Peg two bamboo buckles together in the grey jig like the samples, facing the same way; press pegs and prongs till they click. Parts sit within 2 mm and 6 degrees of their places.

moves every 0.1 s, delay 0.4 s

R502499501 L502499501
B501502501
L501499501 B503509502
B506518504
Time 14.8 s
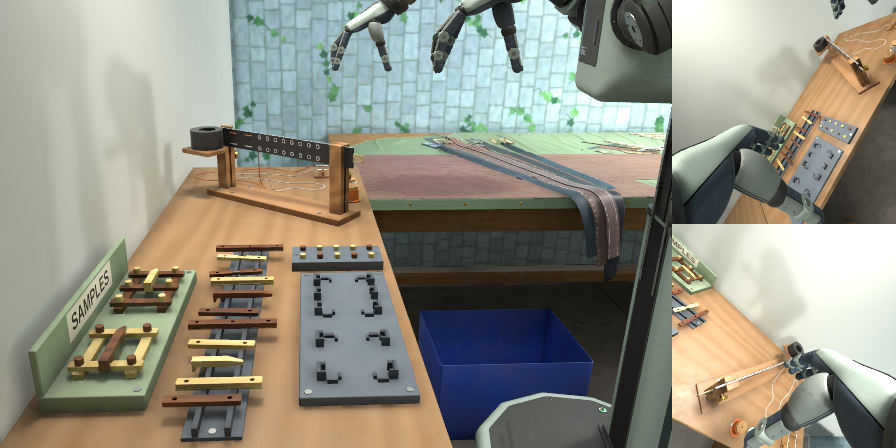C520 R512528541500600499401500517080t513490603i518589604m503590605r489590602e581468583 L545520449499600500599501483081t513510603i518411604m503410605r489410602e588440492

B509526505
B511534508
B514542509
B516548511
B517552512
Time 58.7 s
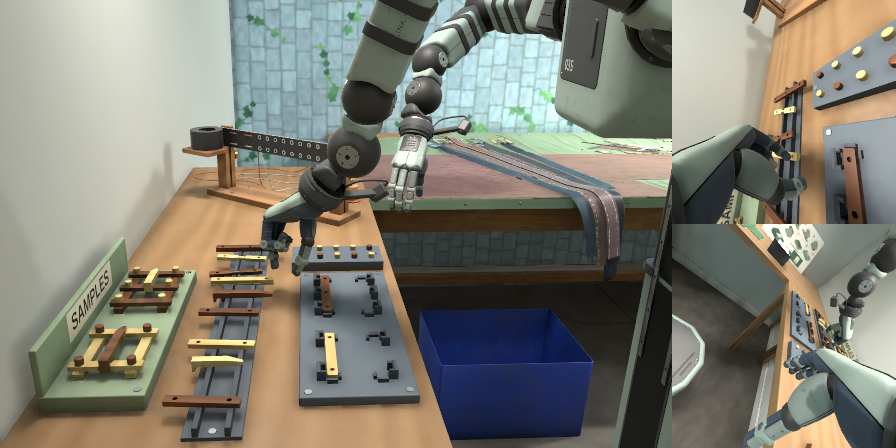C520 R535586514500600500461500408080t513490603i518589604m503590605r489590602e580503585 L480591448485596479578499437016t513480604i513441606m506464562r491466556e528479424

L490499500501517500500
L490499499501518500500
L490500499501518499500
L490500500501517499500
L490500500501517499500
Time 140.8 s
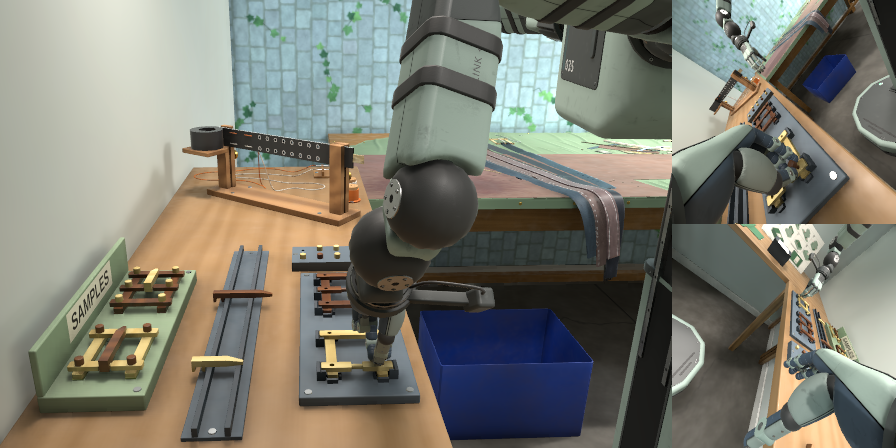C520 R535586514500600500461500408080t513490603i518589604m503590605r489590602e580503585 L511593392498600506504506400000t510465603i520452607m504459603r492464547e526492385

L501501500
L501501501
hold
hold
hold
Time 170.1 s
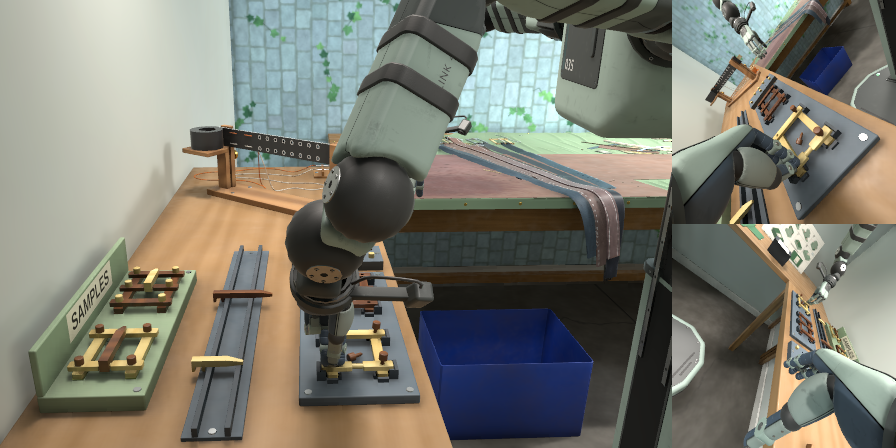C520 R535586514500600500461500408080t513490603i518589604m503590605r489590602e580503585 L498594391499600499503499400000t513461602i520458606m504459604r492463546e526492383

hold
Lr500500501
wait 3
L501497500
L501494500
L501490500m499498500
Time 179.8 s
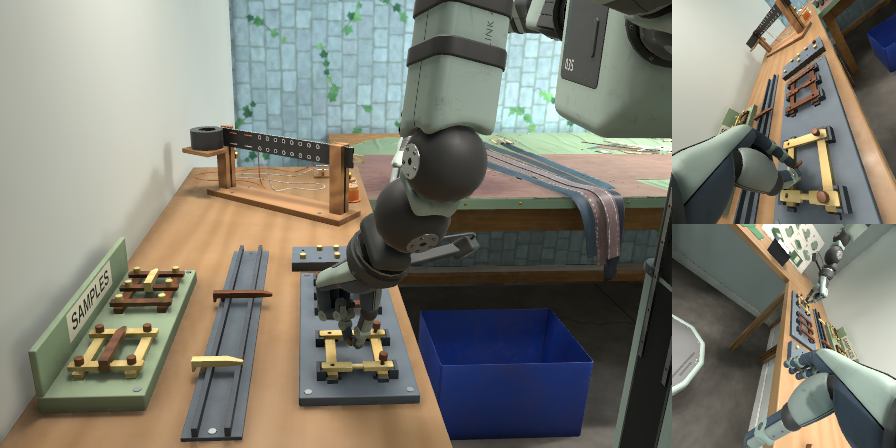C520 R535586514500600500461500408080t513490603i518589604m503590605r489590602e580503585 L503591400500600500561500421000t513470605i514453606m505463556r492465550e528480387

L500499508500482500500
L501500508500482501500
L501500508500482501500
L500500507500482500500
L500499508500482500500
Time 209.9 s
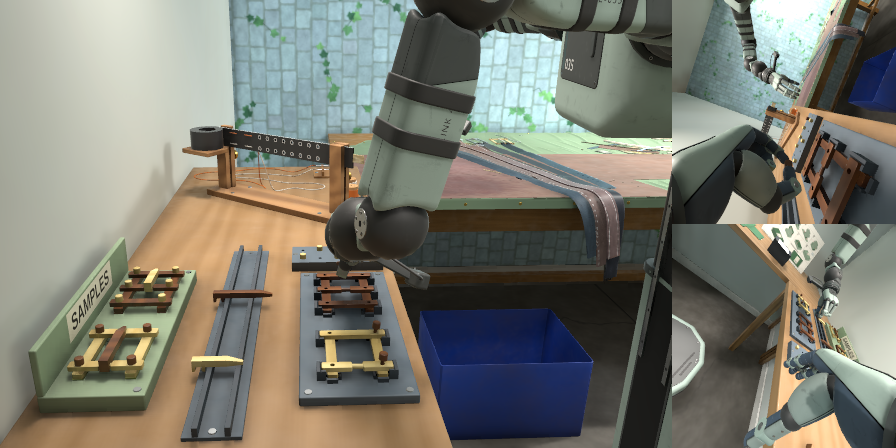C520 R535586514500600500461500408080t513490603i518589604m503590605r489590602e580503585 L501586439476585547485544412000t514471590i515452592m505463557r492465550e525497383

L502499512506488488500
L502499511505488488500
L502499512505488488500
L502499512506488488500
L502500512506488488500i500503498
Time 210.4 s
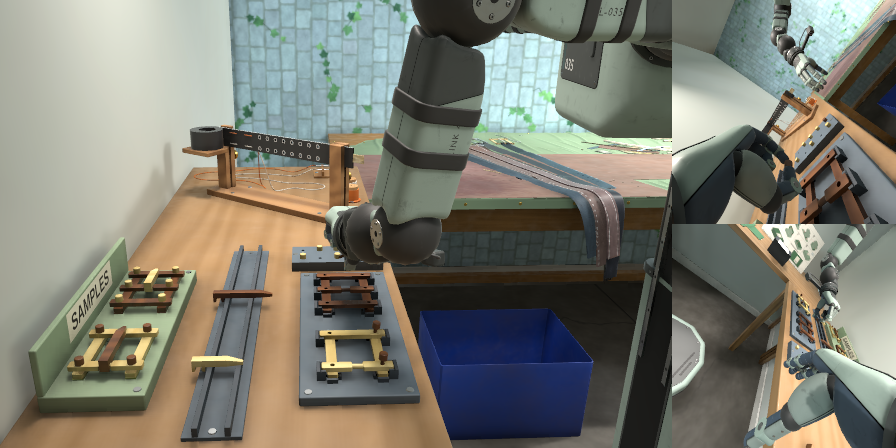C520 R535586514500600500461500408080t513490603i518589604m503590605r489590602e580503585 L502586446484585550516553417000t514471590i515452592m505463557r492465550e526500382

L502500511505488488500
L502499511505488488500
L502499512506487488500
L503500512506487487500
L503500512506488488500
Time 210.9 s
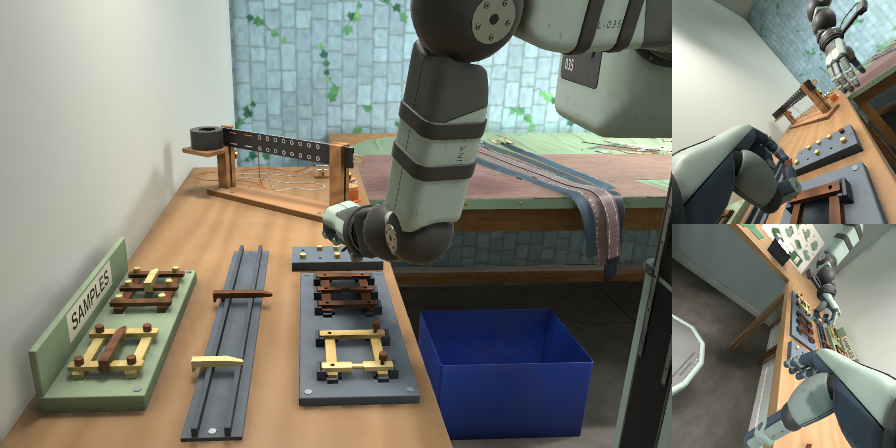C520 R535586514500600500461500408080t513490603i518589604m503590605r489590602e580503585 L503586453491582556546553429000t514471590i515452592m505463557r492465550e526503382

L502499512505488488500
L502499512505488488500
L502499511506488488500
L503500511506488488500
L503500511505487488500
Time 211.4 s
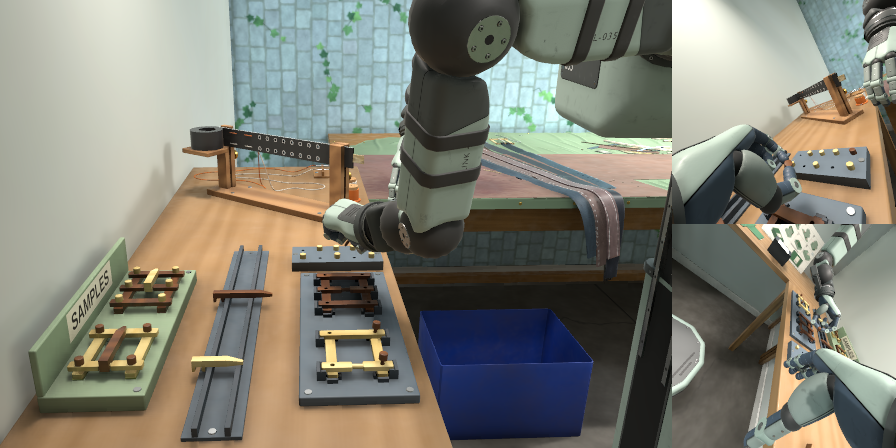C520 R535586514500600500461500408080t513490603i518589604m503590605r489590602e580503585 L504586460496578563572546448000t514471590i515453591m505463557r492465550e525506382

L502500512505487488500
L502500512506488488500
L503500512506488488500
L503501511505488488500
L503505510505488488500
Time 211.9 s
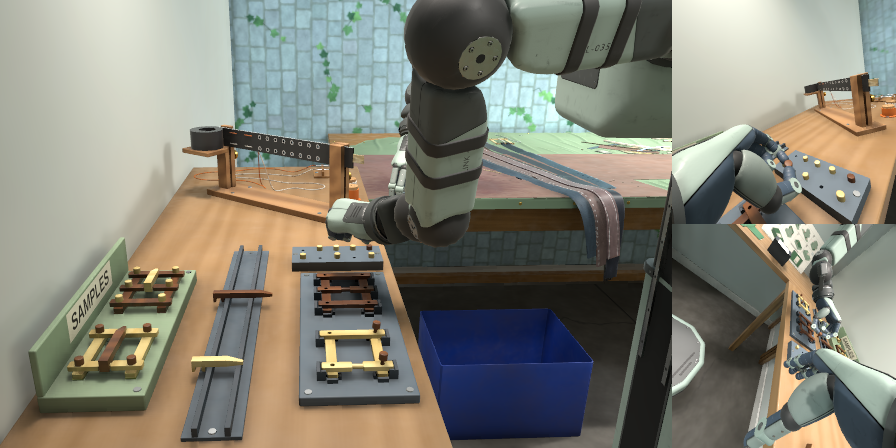C520 R535586514500600500461500408080t513490603i518589604m503590605r489590602e580503585 L505586467498572569590531471000t514471590i515453591m505463557r492465550e525509385

L502511510505489489500
L502516508504492492500
L502518505503494494500
L501515502
L501510500500499499500
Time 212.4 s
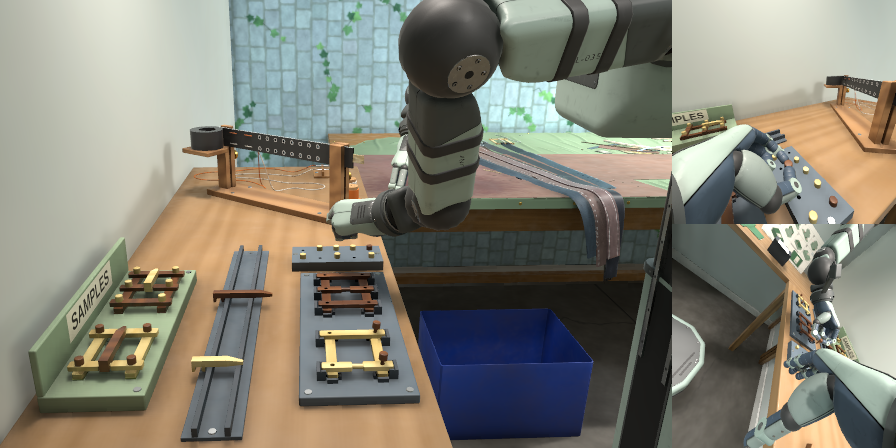C520 R535586514500600500461500408080t513490603i518589604m503590605r489590602e580503585 L506587473497565576599511494000t514471590i515453591m505463557r492465550e524512388

hold
L501501499
hold
hold
hold
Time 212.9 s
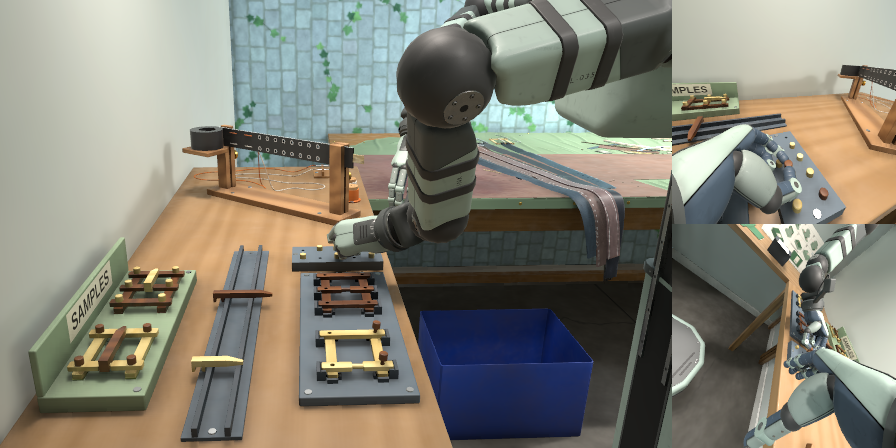C520 R535586514500600500461500408080t513490603i518589604m503590605r489590602e580503585 L506595476497562578600501504000t514471590i515453591m505463557r492465550e524519392

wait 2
L502500498
L503502497
L504503497
L503503498
L502503499
L501502499
L501502499
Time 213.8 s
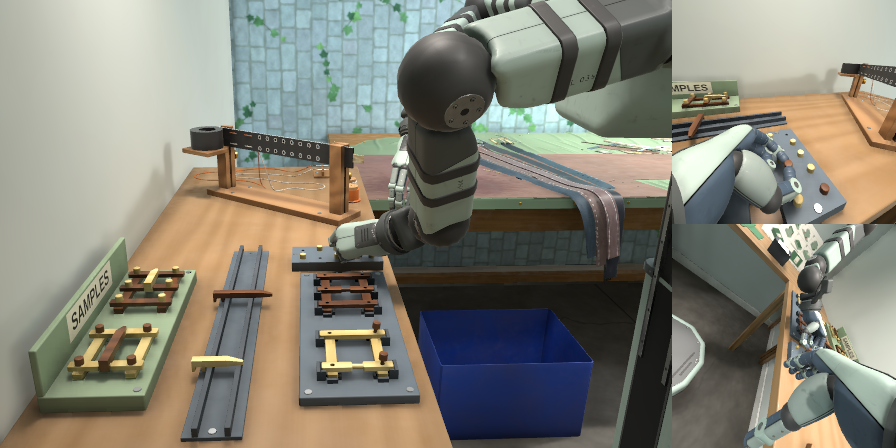C520 R535586514500600500461500408080t513490603i518589604m503590605r489590602e580503585 L506596476496563578600501504000t514471590i515453591m505463557r492465550e525520392

L501502499
L501502499
hold
L501501499
L501501499
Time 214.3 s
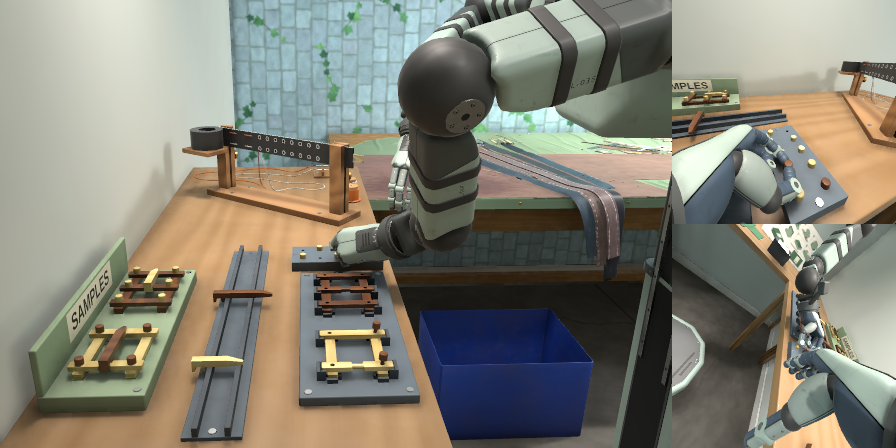C520 R535586514500600500461500408080t513490603i518589604m503590605r489590602e580503585 L507598476497563578600501504000t514471590i515453591m505463557r492465550e525521392

L501501499
L501501499
hold
hold
hold
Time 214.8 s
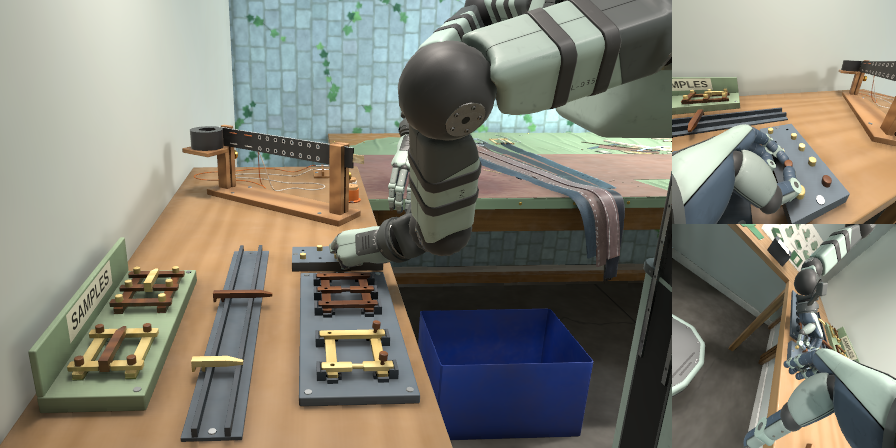C520 R535586514500600500461500408080t513490603i518589604m503590605r489590602e580503585 L507599476496563578600501504000t514471590i515453591m505463557r492465550e525522393

hold
Li500502499
Lt500499500i500501500
Lt500501500i500499500
hold
Lt500502500i500498500
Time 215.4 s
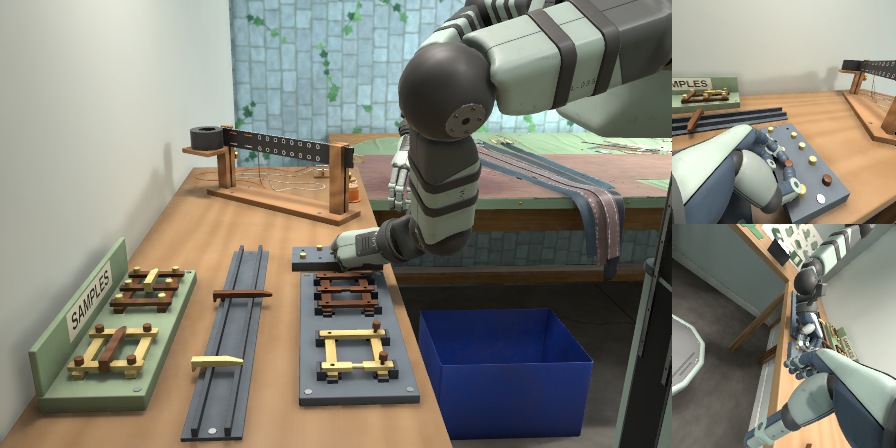C520 R535586514500600500461500408080t513490603i518589604m503590605r489590602e580503585 L507599476497563578600501504000t514471590i515453591m505463557r492465550e525522393

hold
Lt500504500i499496500
Lt500503500i499495500
Lt500501500
hold
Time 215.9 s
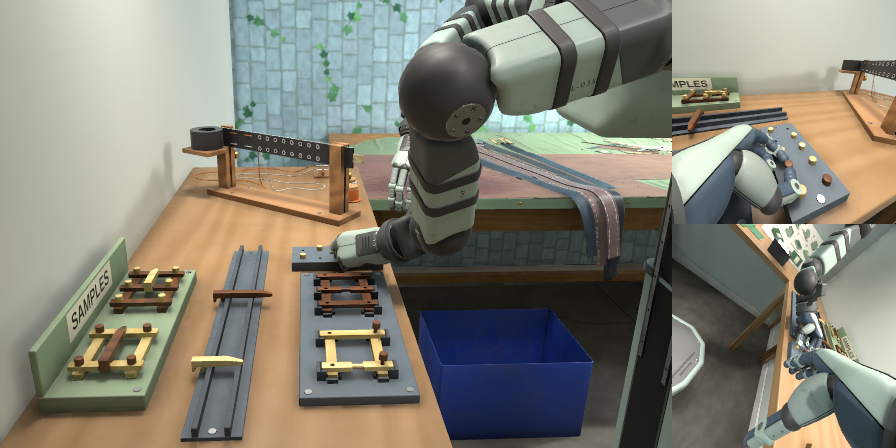C520 R535586514500600500461500408080t513490603i518589604m503590605r489590602e580503585 L507599476496563578600501504003t514473591i515451591m505463557r492465550e525522393

L501499500m500500502r500500501
L501497500
L501495500m500500501
L501493499
L501490499m500500502r500501502
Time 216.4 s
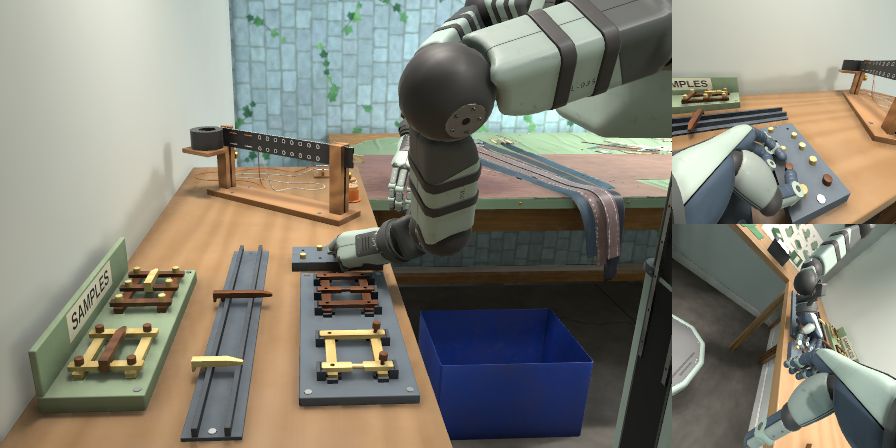C520 R535586514500600500461500408080t513490603i518589604m503590605r489590602e580503585 L507599476496563578600501504007t514475591i515447591m505463557r492465550e525522393

L501483499m500500503r500501503
L501478499r500501503
L500475498500501501500m500500502
L501476498498504502500r500500501
L501482499496509504500r500500501
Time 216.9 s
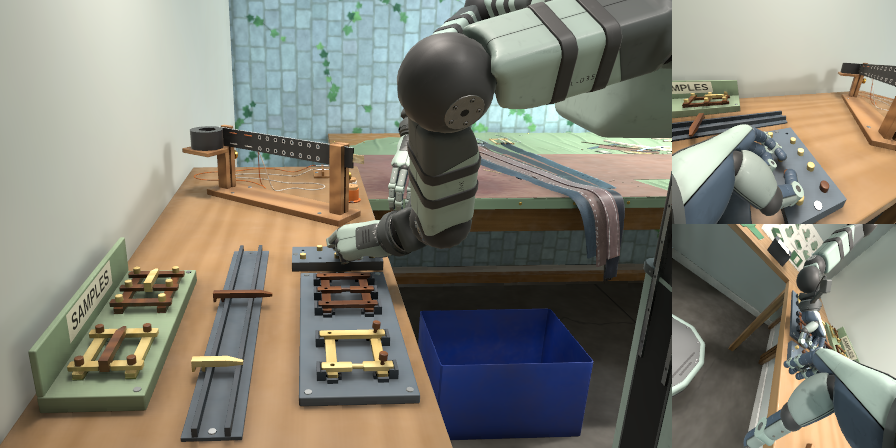C520 R535586514500600500461500408080t513490603i518589604m503590605r489590602e580503585 L507596476496563578600501504007t514475591i515446591m505464560r492466552e525520392

L500490500494512506500
L500496499493514506500
L500498499492516507500
L500498500492516507500
L501499500492516507500
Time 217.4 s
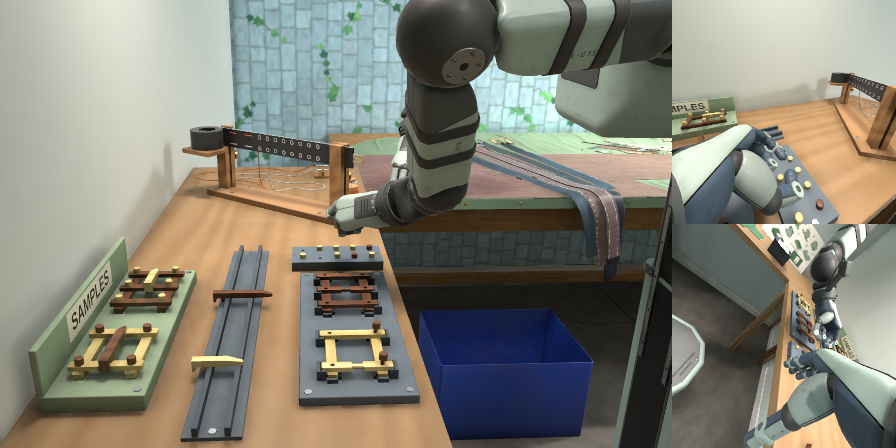C520 R535586514500600500461500408080t513490603i518589604m503590605r489590602e580503585 L507585476500566575600505495007t514475591i515446591m505464562r492466555e524509389

L500499500492516507500
L500499499492516508500
L501499499492515508500
L501499499492515507500
L501498500492516507500
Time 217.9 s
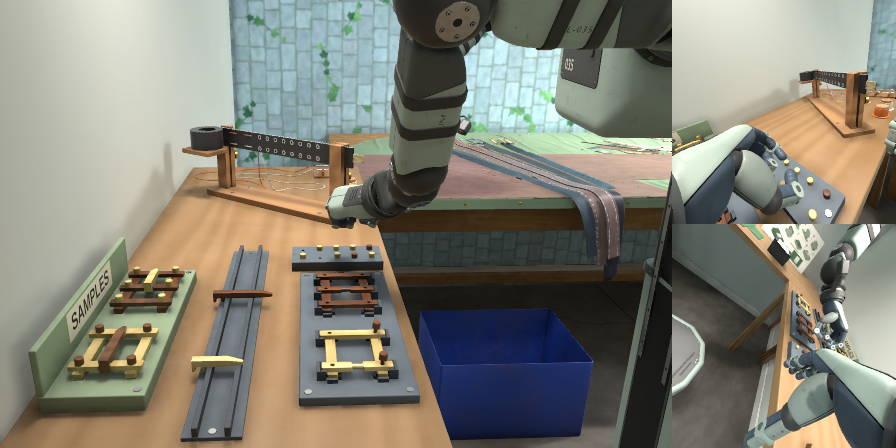C520 R535586514500600500461500408080t513490603i518589604m503590605r489590602e580503585 L506584475511577563593515466007t514475591i515446591m505464562r492466555e523501392

L501498500492516507500
L501499500492515507500
L501499500492515507500
L501499500492516507500
L501499500492516507500
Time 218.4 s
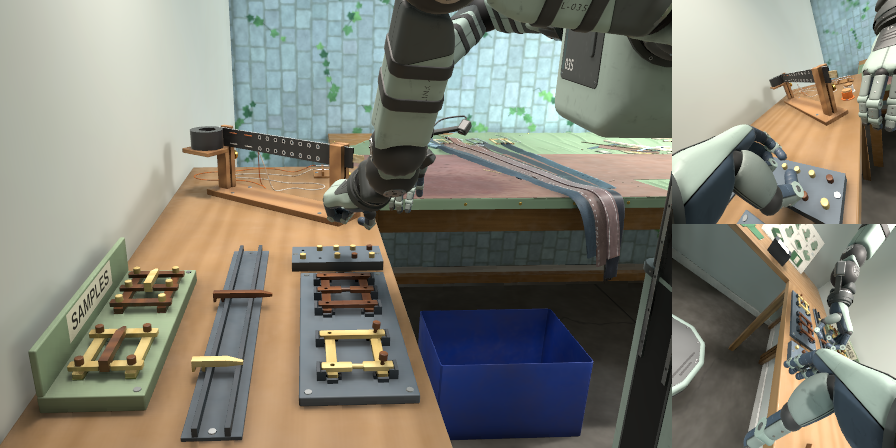C520 R535586514500600500461500408080t513490603i518589604m503590605r489590602e580503585 L506584475516587547576519438007t514475591i515446591m505464562r492466555e523493396

L501499500492515507500
L502499500492515507500
L501499499492516507500
L502499500493516507500
L502499500493516507500
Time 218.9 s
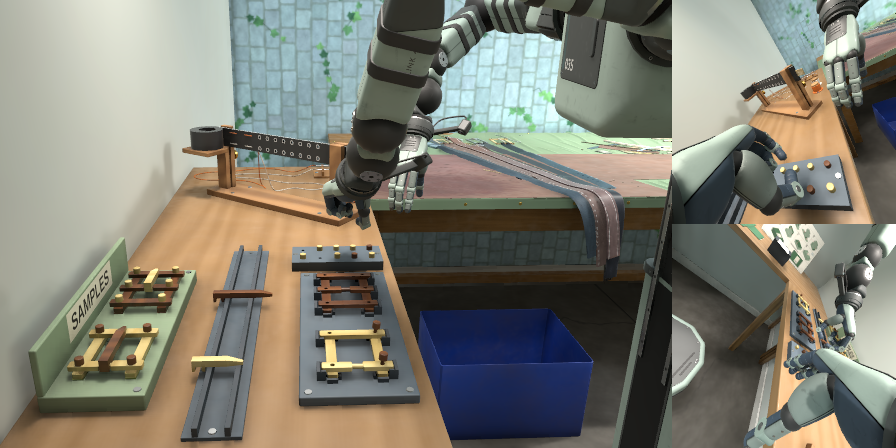C520 R535586514500600500461500408080t513490603i518589604m503590605r489590602e580503585 L506584475515595529553517417007t514475591i515446591m505464562r492466555e523487403

L502500500492515507500
L502500499492514507500
L502501499493513507500
L502502500495511505500
L501503500496508503500
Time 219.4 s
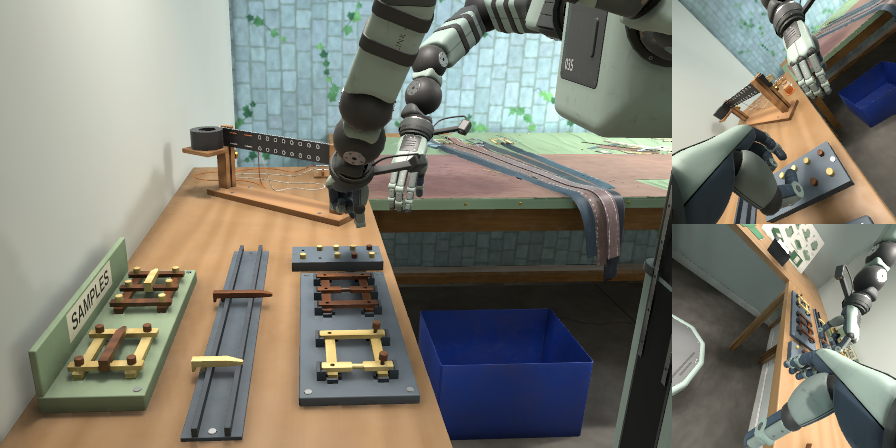C520 R535586514500600500461500408080t513490603i518589604m503590605r489590602e580503585 L506584475508599512525509404007t514475591i515446591m505464562r492466555e525482412

L501503499498504502500
L501502498499502501500
hold
L501499499
hold
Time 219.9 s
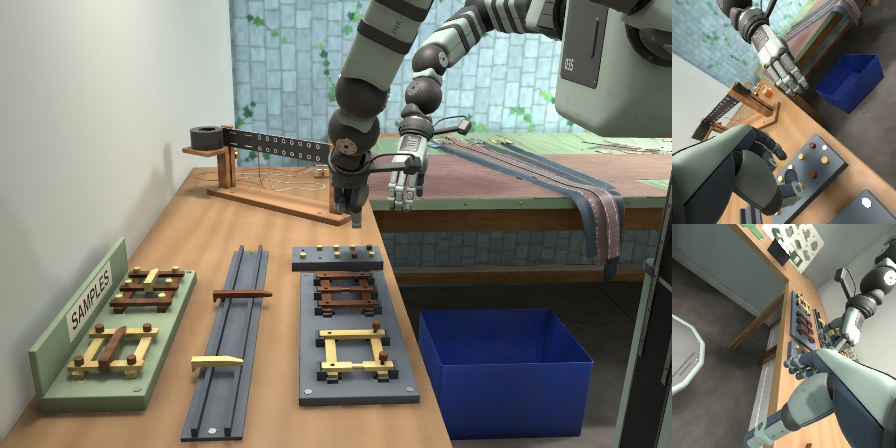C520 R535586514500600500461500408080t513490603i518589604m503590605r489590602e580503585 L506586475500600500505500400007t514475591i515446591m505464562r492466555e527479419

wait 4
Li500500501
Lt501505505i499494507m499500507
Lt500516512i499483513m499491525
Lt500526513i504471511m499468539
Lt500530507i506473505m500456534
Lt499521501m501458517
Lt498511499i503493499m501474504
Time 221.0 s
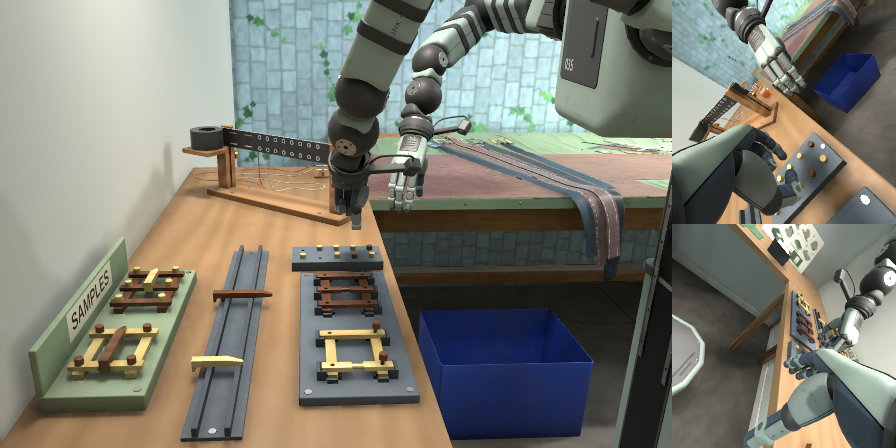C520 R535586514500600500461500408080t513490603i518589604m503590605r489590602e580503585 L506586474500600500504500400009t514476592i514445594m505464564r492466555e527479420

Lm501487500
hold
hold
Lt500493501i500503501m500503500
L501500499t500490501i500506501m500507500
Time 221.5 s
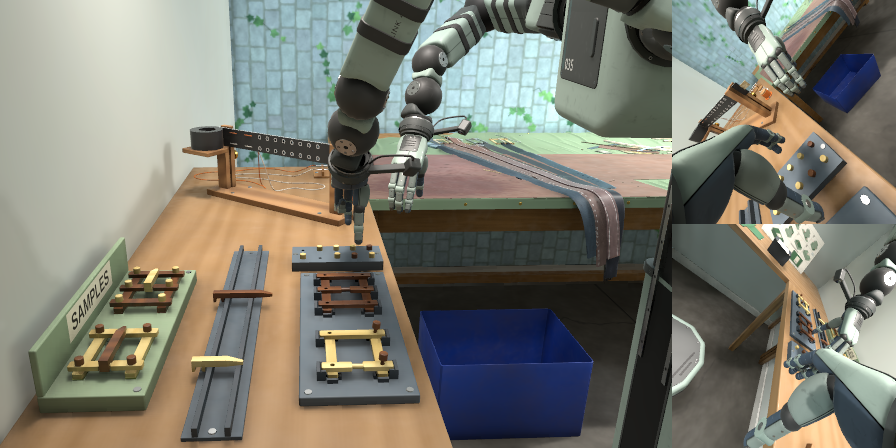C520 R535586514500600500461500408080t513490603i518589604m503590605r489590602e580503585 L506586474500600500504500400081t514509604i519411604m505416606r492466555e527479420

L500501500t500488501i500509501m500510500
L500503500t500489500i500510500m500510500
L500505500500500501500t500489500i500510500m500511500
L499510499t500489500i500510500m500511500
L499513499t500489500i500511500m500511500
L500512500t500489500i500511500m500511500
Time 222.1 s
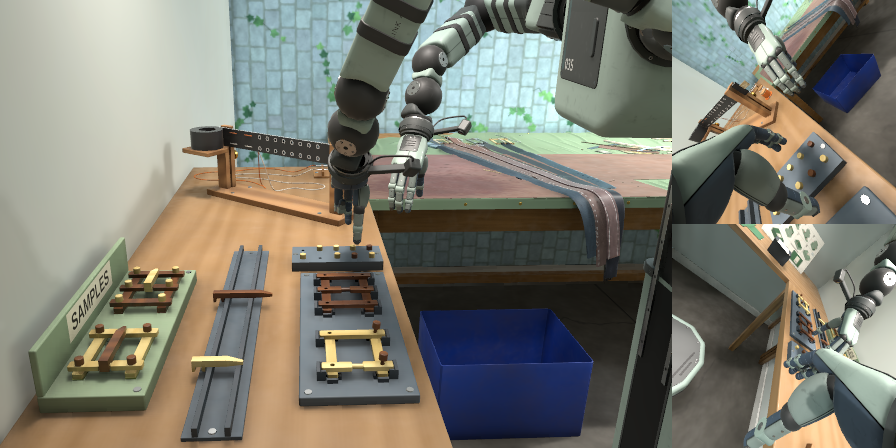C520 R535586514500600500461500408080t513490603i518589604m503590605r489590602e580503585 L506586474500600500504500400071t513501605i520417605m505417605r492466555e527480420

L501509500t500489500i500511500m500511500
Lt500490500i500511500m500511500
L502501499t500497500i500505500m500506500
Lt500497500i500505500m500505500
Lt500498499i500502499m500502499
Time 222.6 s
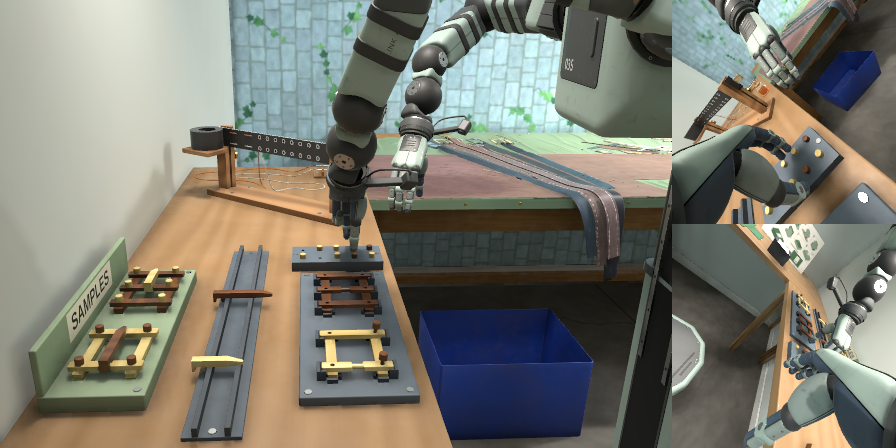C520 R535586514500600500461500408080t513490603i518589604m503590605r489590602e580503585 L505592475499600500504500400038t513485605i520434605m505434606r492466555e525484421

Lt500501500i500501500m500501500
Lt500501500i500501500m500501500
Lt500497499i500502500m500502499r500500499
Lt500499500i500501500m500501500r500500501
Lt500499500m500501500r500500501
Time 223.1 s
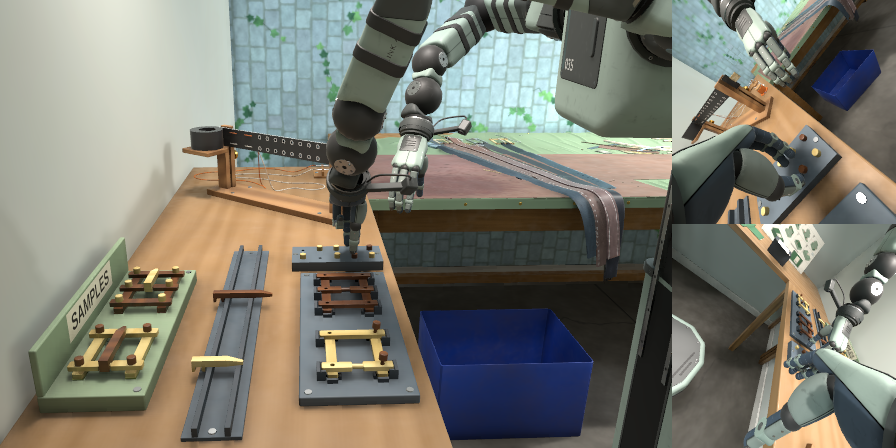C520 R535586514500600500461500408080t513490603i518589604m503590605r489590602e580503585 L505593475499600500504500400019t512476604i520444605m505446605r492466555e525485421

Lt500496499i500502499m500502499r500500499
L501497499t500499500i500501500m500499500r500500499
L501493499t500497500i500501500m500501500
L501490499t501496499i500502500m500502500r500500498
L501489499t500502500i500500501m500499500r500500501
L501492499t500503501r500500501
L501501499i500499500
L501508498
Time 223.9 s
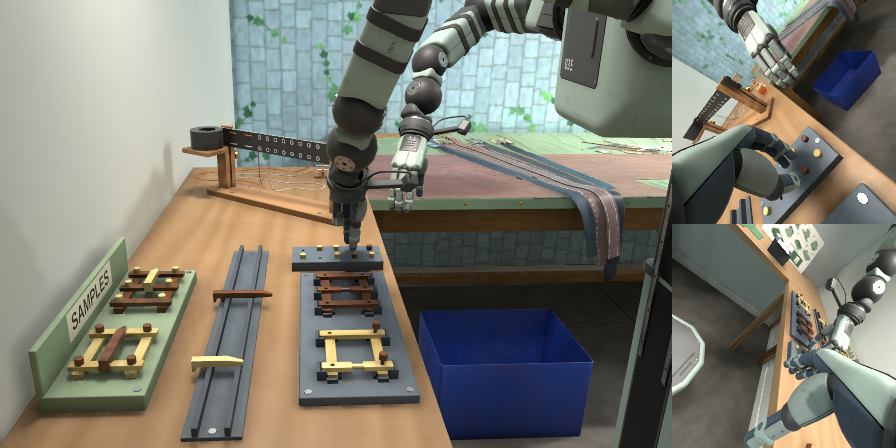C520 R535586514500600500461500408080t513490603i518589604m503590605r489590602e580503585 L505591475499600500504500400013t513473604i520447605m505447605r492466555e525484421

L501511498500500499500
L501509499
hold
hold
hold
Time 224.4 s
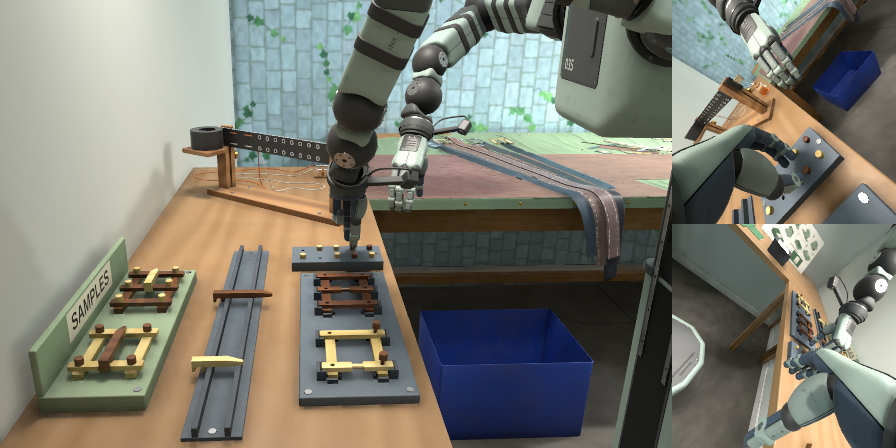C520 R535586514500600500461500408080t513490603i518589604m503590605r489590602e580503585 L506591475499600500504500400016t513475605i520447605m505446605r492466555e526483421

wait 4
L501501499
L501504499
L501506499
L501507499
L501507499
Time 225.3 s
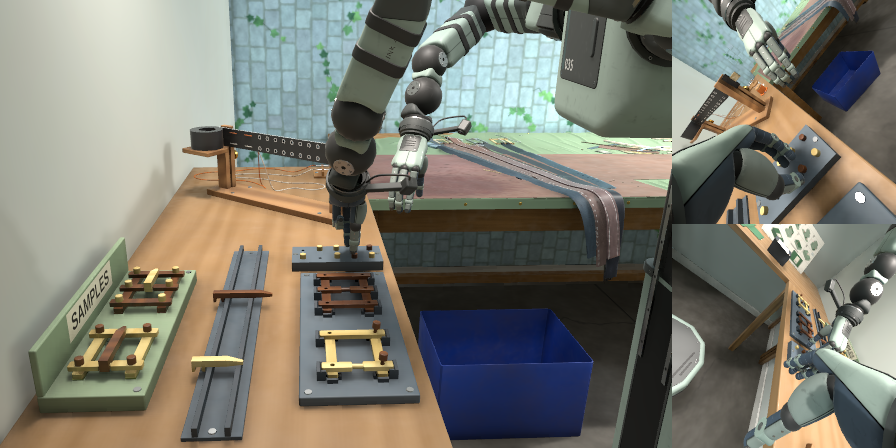C520 R535586514500600500461500408080t513490603i518589604m503590605r489590602e580503585 L505593475500600500504500400016t513475605i520447605m505446605r492466555e525486421

L501504499
L501501499
hold
hold
L501501499t500498499i500502500m500502500
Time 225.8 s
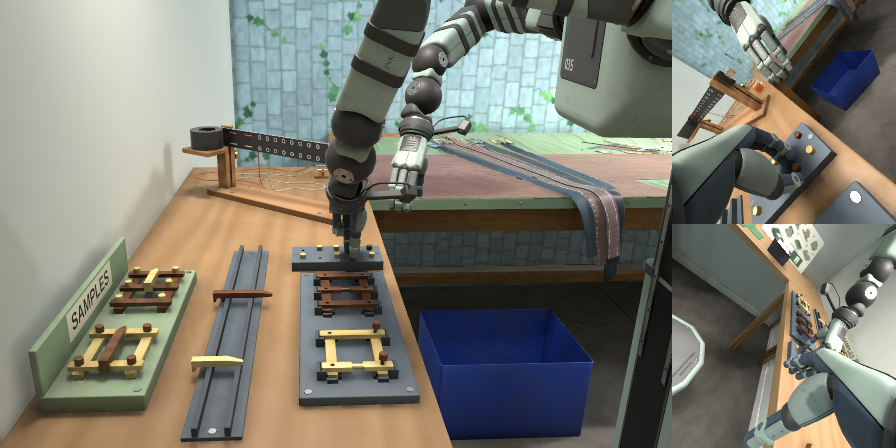C520 R535586514500600500461500408080t513490603i518589604m503590605r489590602e580503585 L506596475500600500504500400016t513475605i520447605m505446605r492466555e524489421

L501501499500502500500i500504500m500504500
hold
Lt500499500i500505500m500504500
Lt500501500i500505500m500504500
Li500505500m500504500
Li500506500m500504500
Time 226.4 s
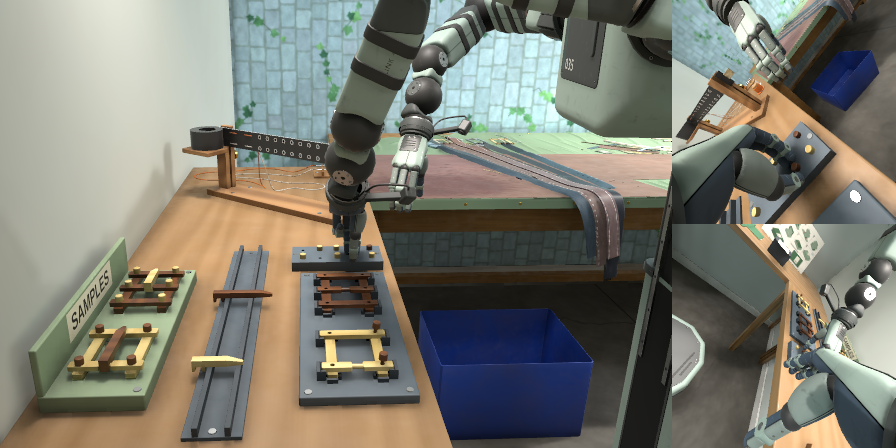C520 R535586514500600500461500408080t513490603i518589604m503590605r489590602e580503584 L506597475500600500502500400014t513475604i520449605m505449605r492466555e524489422

Li500506499m500505500
Lm500503500
Lt500495499i499503498m500501499r500500499
Lt501492498i498504498m500501498r500500497
hold
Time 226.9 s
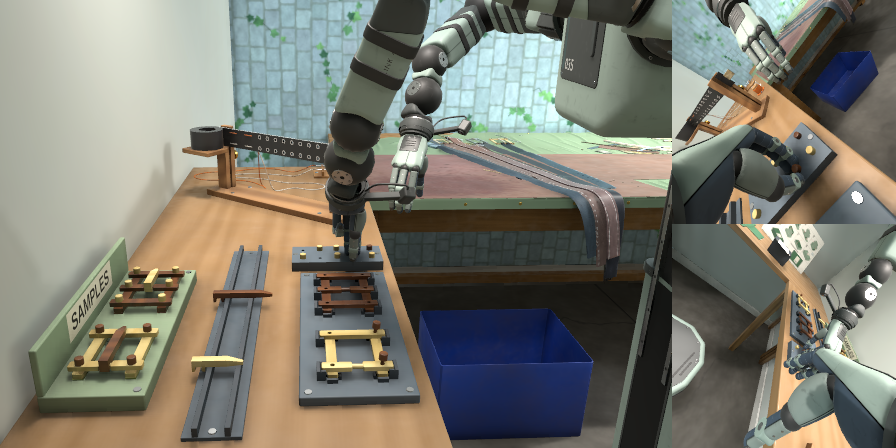C520 R535586515500600500461500408080t513490603i518589604m503590605r489590602e580503584 L505596475500600500502500400009t513476604i520454606m505455605r492466555e524489422

L501500498t501494499
L500499498r500500498
L500495498t500496499r500500498
L500488498i499505498r500500498
L501481498500501501500m500501500r500500498
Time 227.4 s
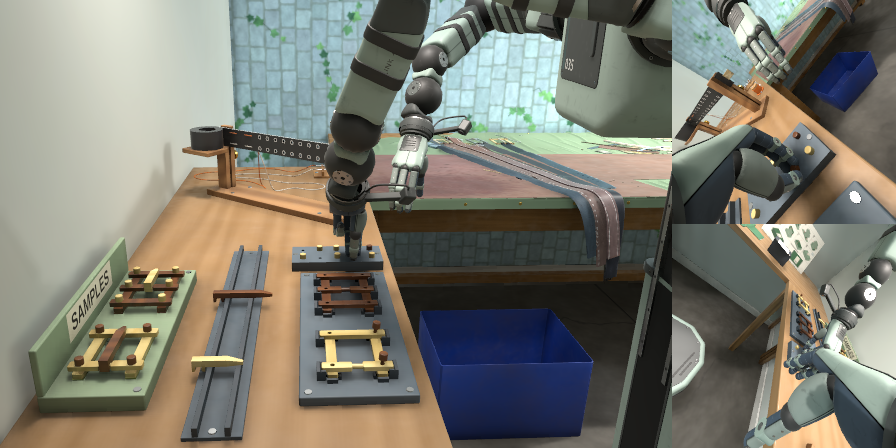C520 R535586514500600500461500408080t513490603i518589604m503590605r489590602e580503584 L506597475500600500502500400003t513472603i520456605m505457604r492466553e524489422

L502479497t501497500i500502500r500499498
L500479491500500500500
L501502500500500500500t500502502i501498502m500499502r500500506
Lt500500502i500499501m500501502
Lt500498501m500501501
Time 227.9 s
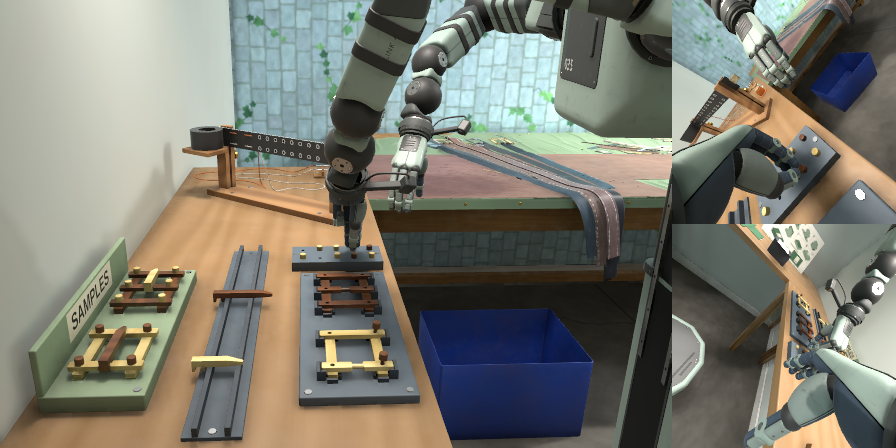C520 R535586514500600500461500408080t513490603i518589604m503590605r489590602e580503584 L505591474499600500501500400000t513469603i519460604m505458603r492466550e525485421

Lt500495500
Lt500497499i500502499m500501499
Lt500495498i500503499m500502499r500500499
L501497498t500498499i500500499m500499500
L501495499t500504500i501492501m500493500r500501500
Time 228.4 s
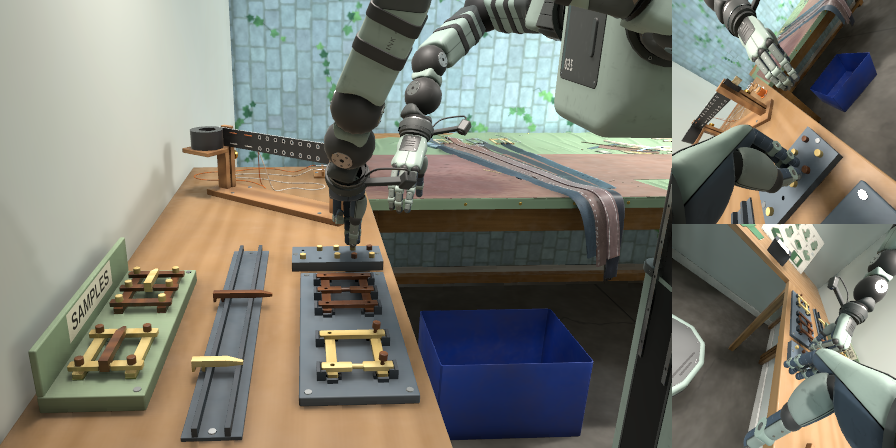C520 R535586515500600500461500408080t513490603i518589604m503590605r489590602e580503584 L505591475499600499501499400000t513468605i520458606m505458605r492466555e526484421

L501494499t500508500i500490500m500489500r500500501
L501495499500499500500t500508500i500490500m500490500
L502500499
L502507500501498500500
L502510500
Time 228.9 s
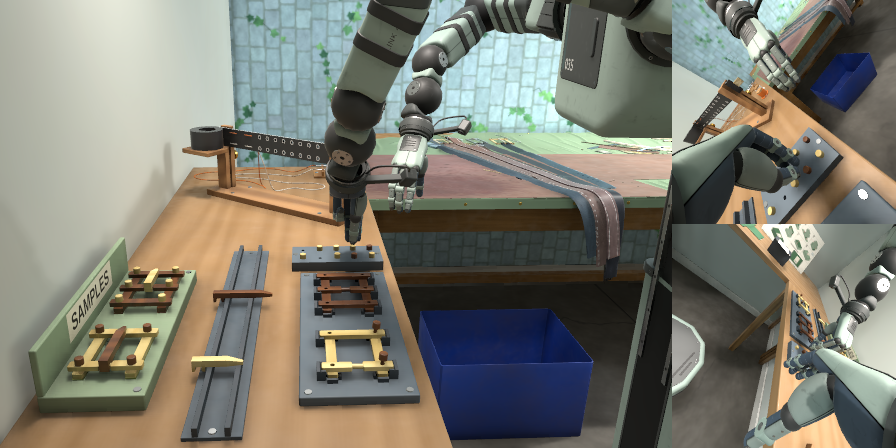C520 R535586514500600500461500408080t513490603i518589604m503590605r489590602e580503585 L506590474499600499501499400001t513468604i520455605m506455605r492466555e526483421

L501510499500499500500
L501506499
L501502499
hold
hold
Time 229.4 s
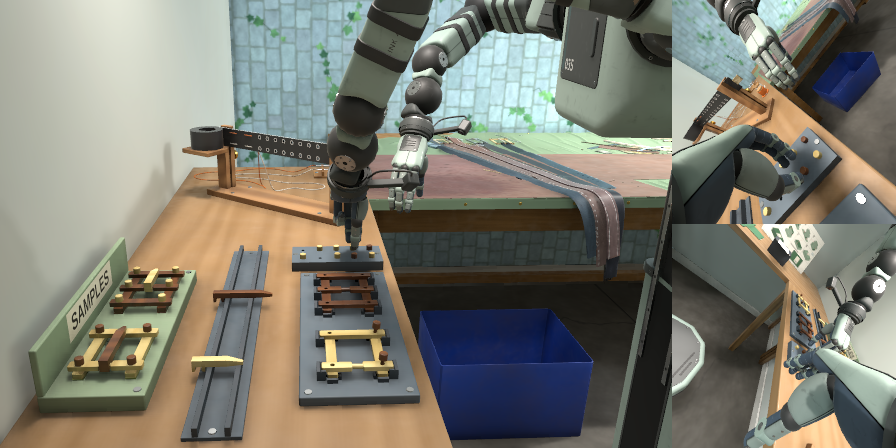C520 R535586514500600500461500408080t513490603i518589604m503590605r489590602e580503585 L506592475499600500504500400015t513474604i520447605m506447605r492466556e525484421

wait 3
L501501499
L500504499
L500507499
L501507499
L501506499500500500500
L501504499
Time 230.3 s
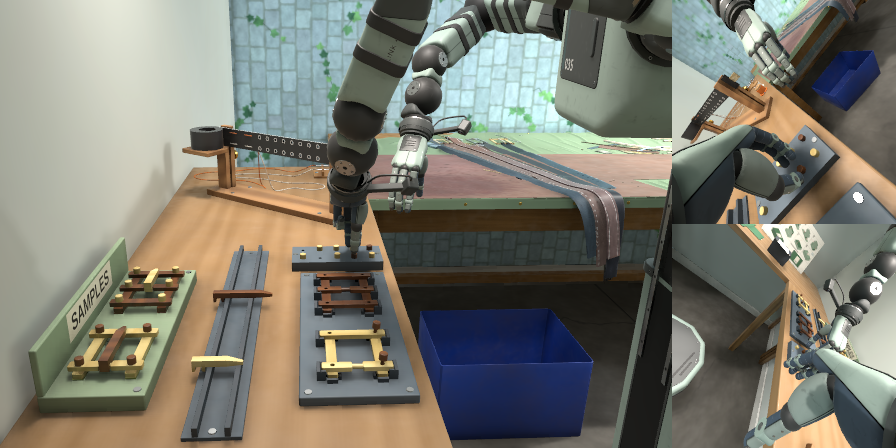C520 R535586514500600500461500408080t513490603i518589604m503590605r489590602e580503585 L506593475499600500504500400015t513474604i520447605m506446605r492466556e525486421

hold
hold
Lt500498500i500502500m500503500
L501501499500502500500t500496500i500504500m500504500
Lt500496500i500504500m500505500
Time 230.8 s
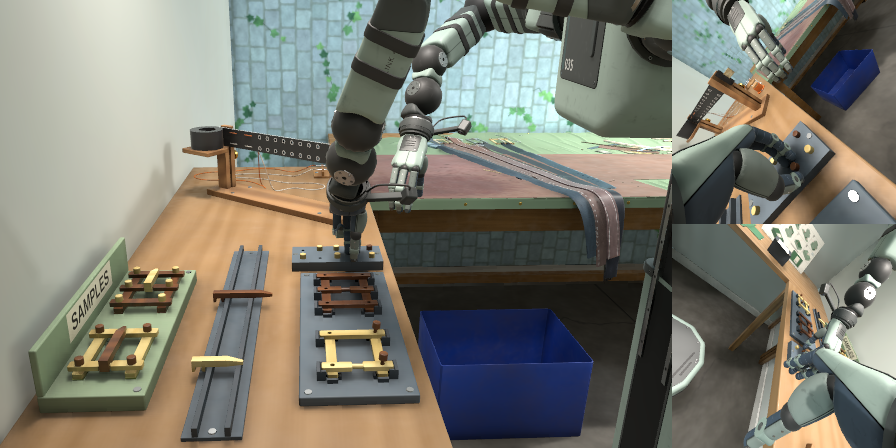C520 R535586514500600500461500408080t513490603i518589604m503590605r489590602e580503585 L506597475499600500504500400015t513474604i520447605m506447605r492466556e524489422

Lt500495500i500505500m500505500
Lt500495500i500505500m500505500
Lt500494500i500505500m500505500
Lt500493499i500506500m500505500
Lt500491499i499500500m499500500
Lt500494498i499502499m499502499
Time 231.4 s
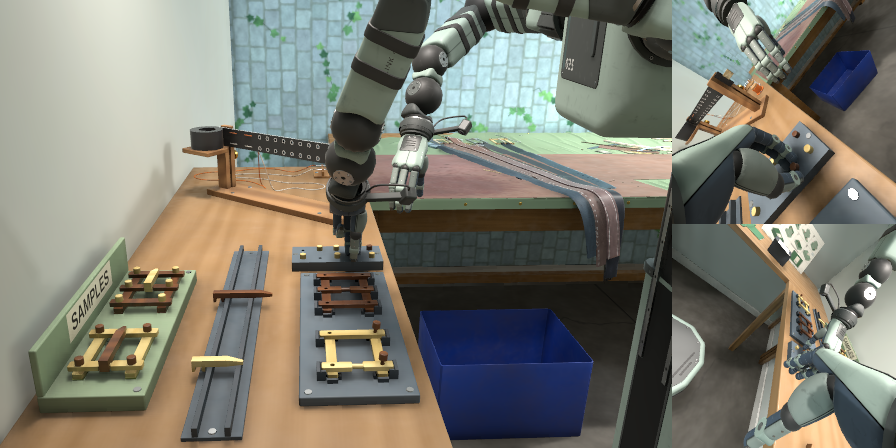C520 R535586514500600500461500408080t513490603i518589604m503590605r489590602e580503584 L506597474499600500502500400009t513473605i520451605m506452605r492466556e524489422

Lt500489497i498504498m499503498r500500498
Lt500488496i499506498m500505498
L501501500r500500497
L500500500
L500499500r500500498
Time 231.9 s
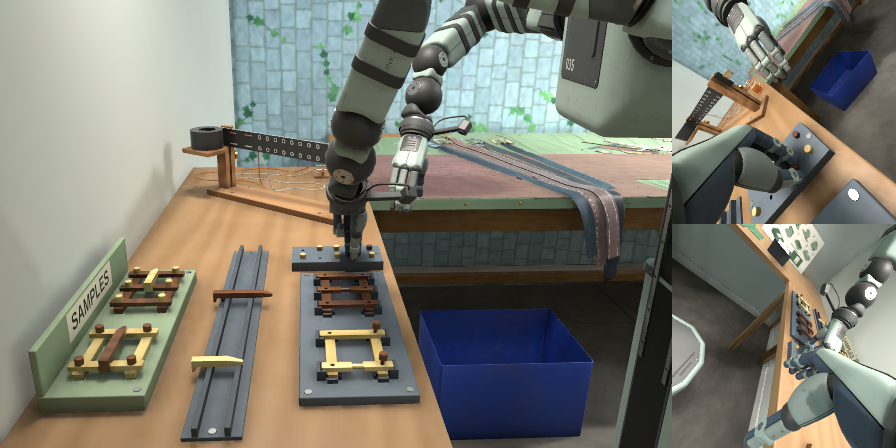C520 R535586514500600500461500408080t513490603i518589604m503590605r489590602e580503584 L506596474499600499502499400005t513472606i520454606m505455606r492466556e525489422

L501494499
L501487499r500500498
L501481498
L501478496
L500480489t502493498i498506498r500499498
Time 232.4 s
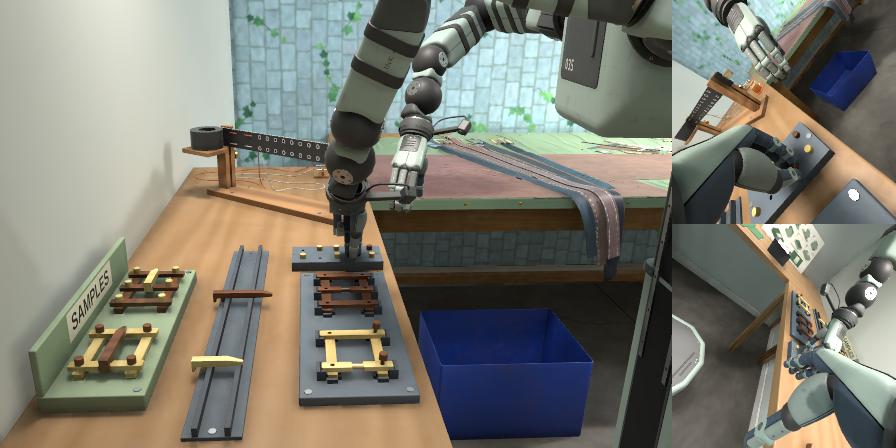C520 R535586515500600500461500408080t513490603i518589604m503590605r489590602e580503584 L506596475500600499502499400001t512469605i521455606m505457605r492466552e525489422

L499485477t502494499i498505498
L497490463r500499499
L496495453m500502499
L496499447t501493498r500500501
L496500446
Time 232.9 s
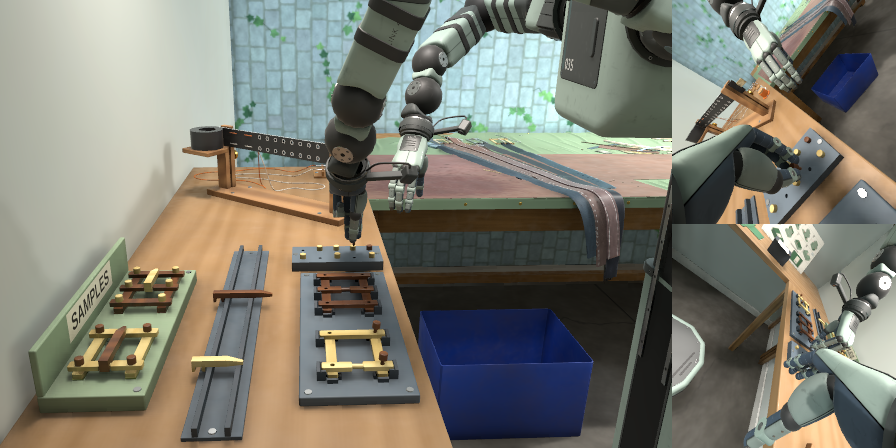C520 R535586515500600500461500408080t513490603i518589604m503590605r489590602e580503585 L505588473499600500502500400001t512469605i521454606m505457605r492466550e526481420

L496500446
L496500447
L496500446500499500500
L495500446
L495500445
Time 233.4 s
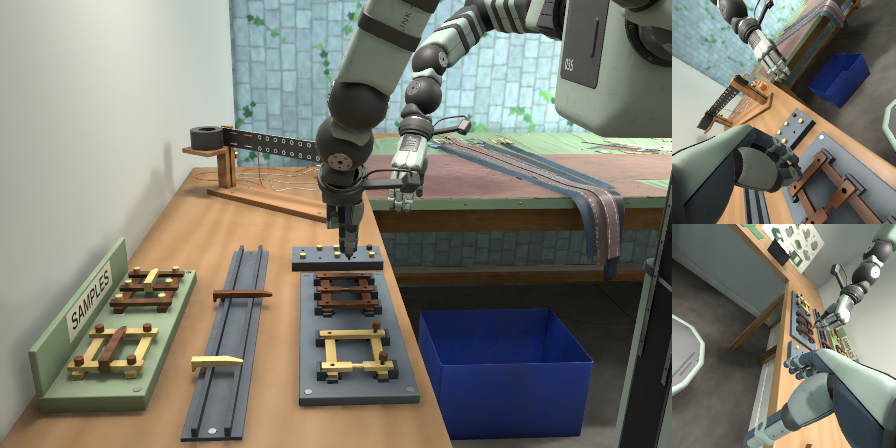C520 R535586514500600500461500408080t513490603i518589604m503590605r489590602e580503585 L503585449499600500502500400001t513469605i520454606m505457605r492465550e527477405

L495500446
L496501447
L496504449500499500500
L496506455
L497509464
